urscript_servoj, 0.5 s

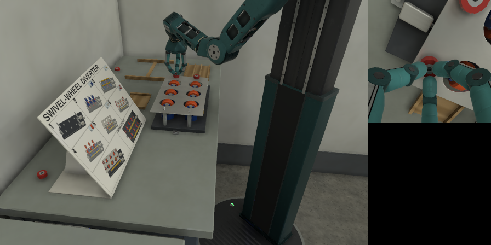R joints 86 30 77 -30 -80 -131, 59 -507 116, 1 0 -100, 74 68 0, 10, tips 0 -13 152, 12 7 153, -11 6 152. Torso joints 810. Base. Camera 805 467 632, -53 -65 -55, -78 63 1
servoj([1.5064, 0.5171, 1.3424, -0.5264, -1.3995, -2.2800])
rq_move(238)
set_thumb([0.000, -0.013, 0.152])
set_index([0.012, 0.007, 0.153])
set_middle([-0.011, 0.006, 0.152])
set_torso([0.810])
set_base([0.000, 0.000, 0.0000])

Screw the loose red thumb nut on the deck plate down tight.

servoj([1.5413, 0.4785, 1.3438, -0.3742, -1.2321, -2.5506])
rq_move(237)
set_thumb([0.000, -0.013, 0.153])
set_middle([-0.011, 0.007, 0.152])
set_base([0.000, 0.000, 0.0002])
